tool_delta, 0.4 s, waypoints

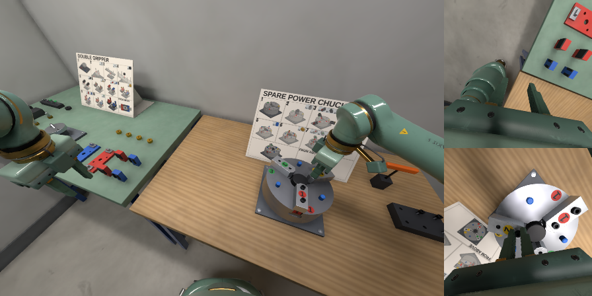R 299 392 267, 1 100 0, -77 1 -63, 12. L -373 341 199, 0 100 -1, 18 0 98, 42. Base. Camera 537, 0 72 69, 100 0 0

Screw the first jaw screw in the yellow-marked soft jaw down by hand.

R500500499500499424515 L500500500 B500500500
